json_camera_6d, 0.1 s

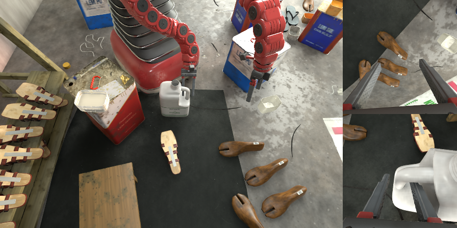R 92 -112 1121, -1 93 36, -100 -1 1, 42. L 354 -92 873, 9 62 78, 63 -64 43, 80. Camera 1102, -1 -48 -88
{"right": {"position": [0.092, -0.112, 1.121], "rotation": [-0.016, 0.356, -0.934, -1.000, -0.011, 0.013], "gripper": 0.042}, "left": {"position": [0.354, -0.092, 0.873], "rotation": [-0.767, -0.453, 0.454, 0.635, -0.639, 0.434], "gripper": 0.080}}

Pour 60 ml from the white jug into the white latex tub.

{"right": {"position": [0.092, -0.097, 1.126], "rotation": [-0.016, 0.359, -0.933, -1.000, -0.005, 0.015], "gripper": 0.042}, "left": {"position": [0.354, -0.091, 0.874], "rotation": [-0.767, -0.453, 0.454, 0.635, -0.639, 0.434], "gripper": 0.080}}
